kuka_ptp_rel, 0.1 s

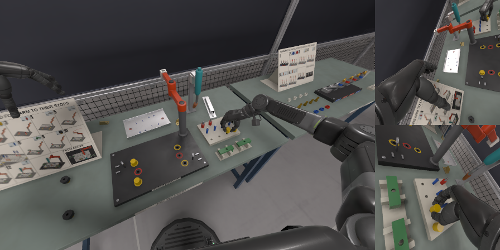R joints 65 56 -79 76 109 -51 -55, 516 -305 56, 0 0 -100, 49 87 0, 16, tips 15 30 124, 24 60 126, 6 61 125, -10 41 57, -22 41 52. L joints 83 70 -50 97 97 -87 -8, 452 361 371, 0 0 -100, -82 57 0, 96, tips 15 12 123, 21 -106 124, 4 -106 125, -13 -107 122, -28 -104 102. Torso joints 371. Base. Head -9 47. Camera 72 -12 613, 67 -11 -73, -15 -99 0

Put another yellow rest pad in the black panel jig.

R: PTP_REL {A1 0.91, A2 0.38, A3 -1.00, A4 3.92, A5 -3.38, A6 1.67, A7 6.97}
R: GRIP(1.1)
R: SET_thumb({thumb_x 0.0, thumb_y 1.0, thumb_z -0.4})
R: SET_ring({ring_x 0.1, ring_y 1.0, ring_z -0.9})
